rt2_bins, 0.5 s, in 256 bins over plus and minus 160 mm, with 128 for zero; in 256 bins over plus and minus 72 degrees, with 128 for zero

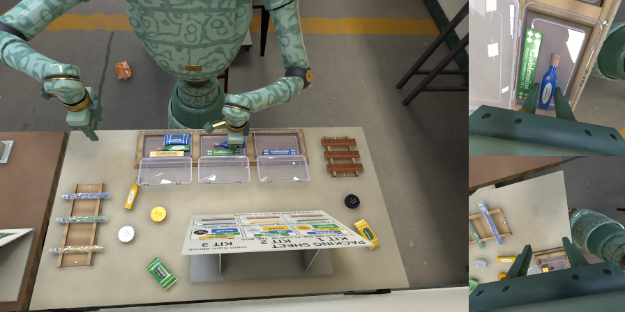R 396 -290 131, 1 0 -100, -100 0 -1, 60. L 400 130 23, 0 -1 -100, -100 2 0, 29. Base. Camera 876 56 883, -44 8 -89, 6 100 6

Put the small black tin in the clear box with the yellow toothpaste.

0 128 128 128 128 128 128 116 107 125 152 128 128 128 188 128 128 128
